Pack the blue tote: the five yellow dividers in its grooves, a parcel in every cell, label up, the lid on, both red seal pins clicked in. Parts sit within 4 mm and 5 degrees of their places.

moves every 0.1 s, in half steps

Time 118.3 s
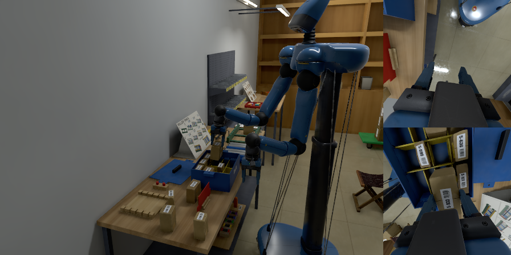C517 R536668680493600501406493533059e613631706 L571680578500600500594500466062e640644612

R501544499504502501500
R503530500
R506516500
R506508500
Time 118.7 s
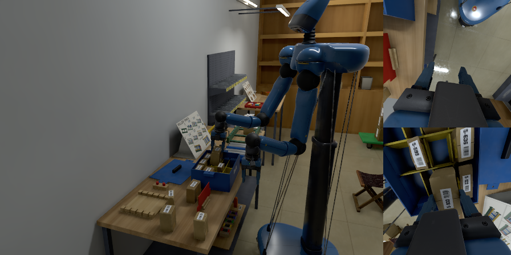C517 R536676680492600503406491534059e614632707 L571680578500600500594500466062e640644612

R501516499
R497530500499500496500
R496542501497500494500
R493546501499500496500
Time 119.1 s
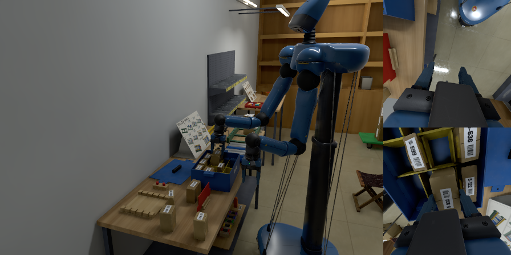C517 R536683680495600502406494534059e614631707 L571680578500600500594500466062e640644612

R496542501
R499534501499500499510
R501518501500500500503
hold
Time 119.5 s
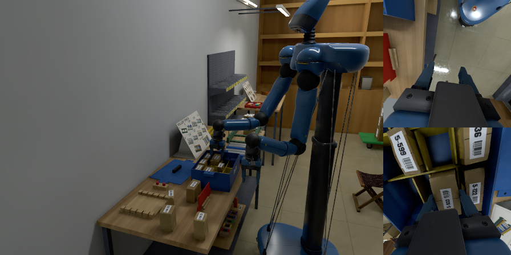C517 R535690680496600502406496534059e613631707 L571680578500600500594500466062e640644612

R501500499
hold
hold
R500496500
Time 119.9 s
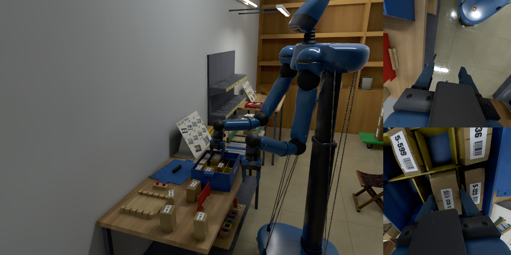C517 R535691680496600502406495534062e613631707 L571680578500600500594500466062e640644612

R503480500
R503462500
R503454500
R504454504499500499503
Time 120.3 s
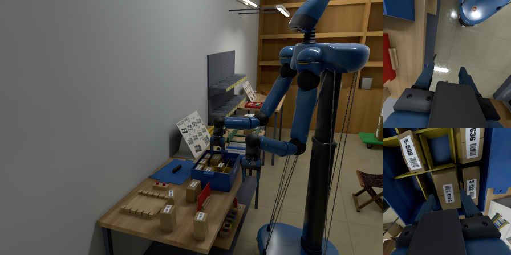C517 R536684680496600502406495534062e613631707 L571680578500600500594500466062e640644612

R514472529499506499503
R527492557500514500503
R540500581500518500503
R545500595500522500500
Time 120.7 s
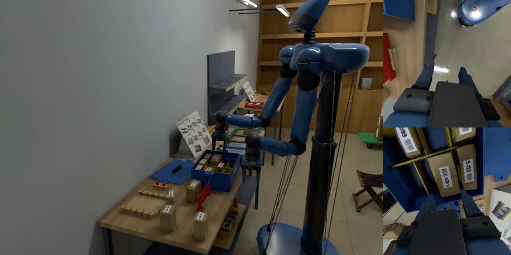C517 R541680691496600502409496542065e619635712 L571680578500600500594500466062e640644612

R548500598501522499500
R549500597500522497500
R548500596499522499500
R547502597500522500500
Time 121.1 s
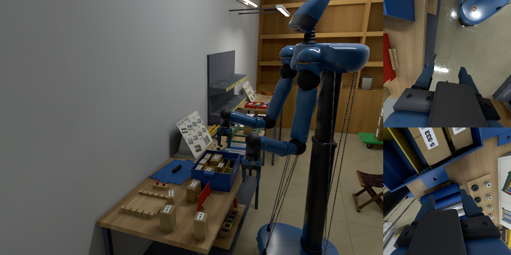C517 R552680713497600501418497557065e631640721 L571680578500600500594500466062e640644612

R547502597501524499500
R547500597501524499500
R547500597501522499500
R548500598501522499500
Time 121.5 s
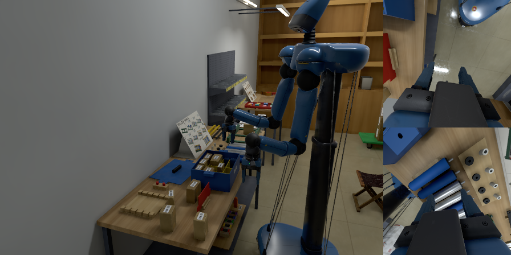C517 R561680732497600502428497570065e640643725 L571680578500600500594500466062e640644612

R548500598501522499500
R547500597501522499500
R547500597500522500500
R547500597500524500500
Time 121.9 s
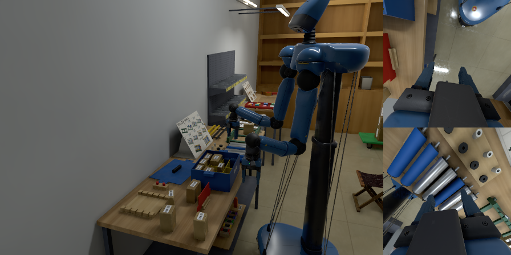C517 R573680757498600502443498582065e645644728 L571680578500600500594500466062e640644612

R547500597501524499500
R545500598501522499500
R545498598501522499500
R547498600501522499500
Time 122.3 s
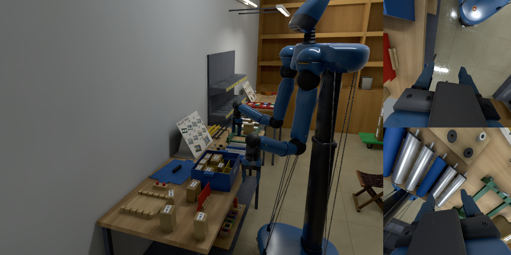C517 R583680779499600502459498591065e646643732 L571680578500600500594500466062e640644612

R547500600500522500500
R545500598500522500500
R545500598501522499500
R545498601501522499500
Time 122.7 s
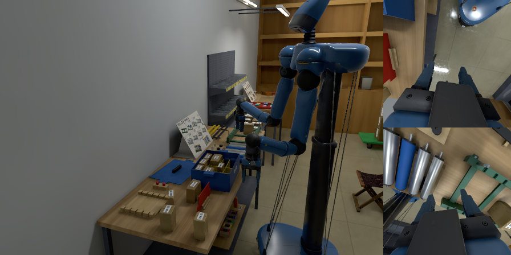C517 R593680800499600501475498597065e643642740 L571680578500600500594500466062e640644612

R547498600500522500500
R545500598500524500500
R545500598501524499500
R545498598501522499500
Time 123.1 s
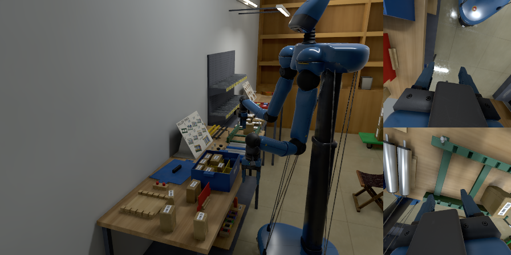C517 R604680823500600501493499600065e641638753 L571680578500600500594500466062e640644612

R545498598500522500500
R547498597500522500500
R547498597501522499500
R547498597501522499500
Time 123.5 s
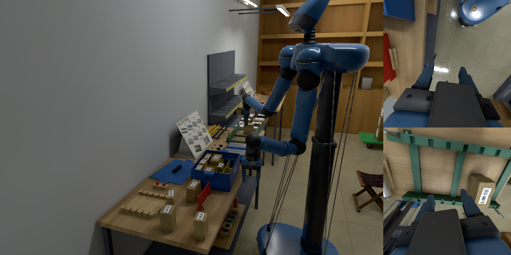C517 R614680844500600500510500600065e641630769 L571680578500600500594500466062e640644612

R547498597500522500500
R544500594500522500500
R536502577500518500500
R523502553501514501500
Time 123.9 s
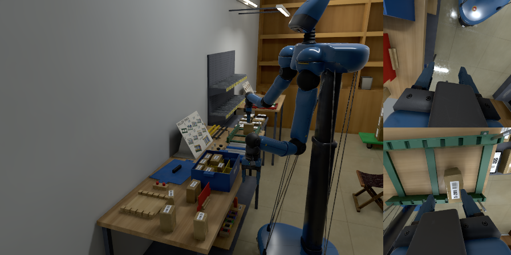C517 R624680864500600499526501597065e642617787 L571680578500600500594500466062e640644612

R509502527503508500500
R501500507
hold
hold
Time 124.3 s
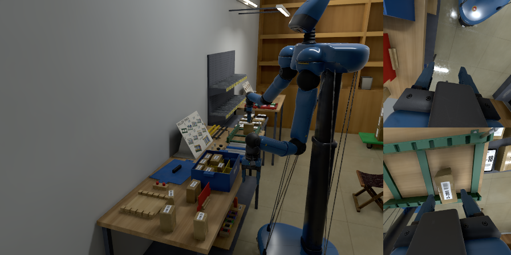C517 R625681868500600500529500596065e643614790 L571680578500600500594500466062e640644612

R499518499500498500500
R497534500500496500500
R497532500
R499526501
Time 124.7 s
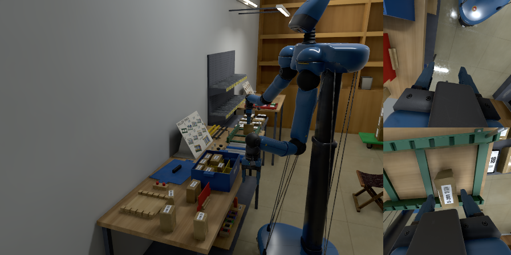C517 R625686868500600500527500596065e642613791 L571680578500600500594500466062e640644612

R500520500
R500516500
hold
R500502500
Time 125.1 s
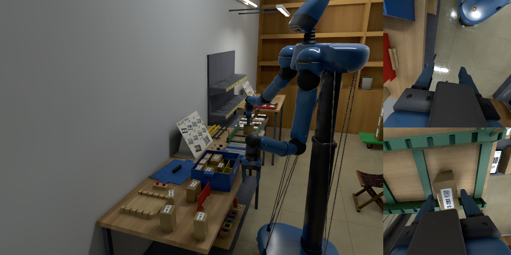C517 R625690868500600500527500596065e642611792 L571680578500600500594500466062e640644612

hold
R501500499500500500482
hold
hold
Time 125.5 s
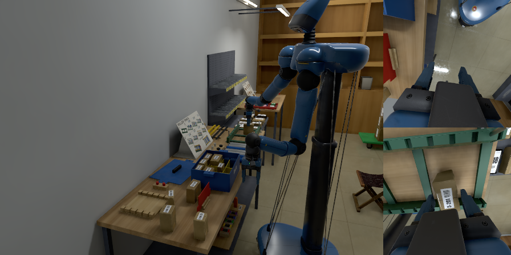C517 R625690868500600500527500596064e642612792 L571680578500600500594500466062e640644612

hold
hold
hold
R500496500
R500474500
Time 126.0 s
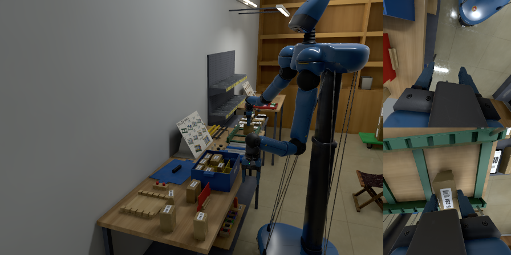C517 R625689867500600500527500596050e642612792 L571680578500600500594500466062e640644612

R499444501
R500418500
R500400497
R499392496
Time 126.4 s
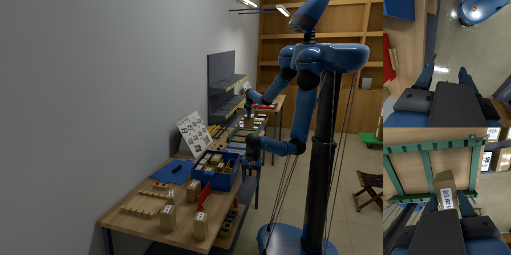C517 R625673868500600501527499596050e643615789 L571680578500600500594500466062e640644612

R496396490
R484418466500494500500
R474444442503488500500
R474472433510488502500
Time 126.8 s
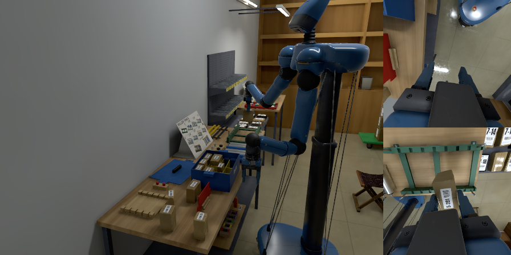C517 R621654859500600503522497598050e641619785 L571680578500600500594500466062e640644612

R477492433515490504500
R481500435518490507500
R483500436518490507500
R483502442513492504500
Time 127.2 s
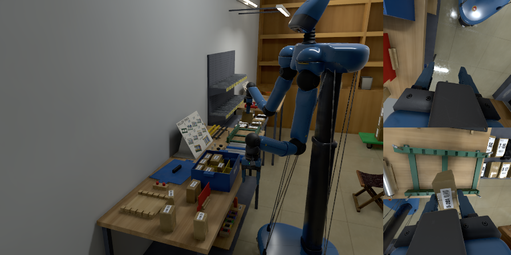C517 R616654844494598517515484598050e643631768 L571680578500600500594500466062e640644612

R481502446508492503500
R481500449507490502500
R478500446507490502500
R471502427507488504500
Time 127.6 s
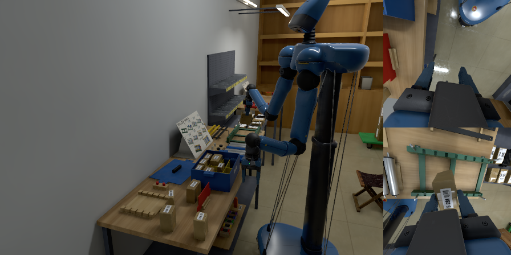C517 R612654834492597522509479597050e644637757 L571680578500600500594500466062e640644612

R463502407507484504500
R459500400507482504500
R459500403504482504500
R460500405501482504500
